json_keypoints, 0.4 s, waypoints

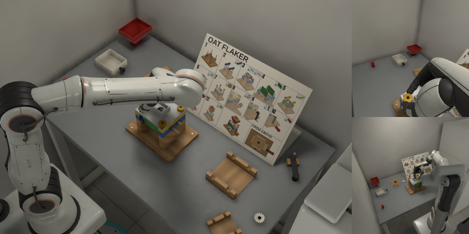R 467 -34 1065, -31 37 -87, 78 63 -1, 9, tips 22 46 177, 22 88 178, 10 64 89, -14 61 79, -31 59 72. Base. Camera -110 -724 2101, 45 43 -78, 67 -74 -2
{"arm": {"points": [504.7, -78.0, 1169.7, 455.8, -42.8, 1064.9, 478.4, -24.5, 1064.5], "thumb": [22.0, 45.7, 176.5], "index": [21.7, 88.3, 178.0], "middle": [9.6, 63.7, 89.2], "ring": [-14.4, 61.0, 79.4], "little": [-31.3, 59.4, 72.1]}, "base": [0.0, 0.0, 0.000]}

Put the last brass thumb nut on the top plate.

{"arm": {"points": [526.9, -31.0, 1138.4, 477.6, 3.6, 1034.1, 491.7, 17.7, 1034.0], "thumb": [22.5, 59.4, 172.6], "index": [23.7, 74.5, 174.2], "middle": [9.5, 63.7, 89.1], "ring": [-15.0, 61.6, 79.6], "little": [-30.7, 59.4, 72.2]}}
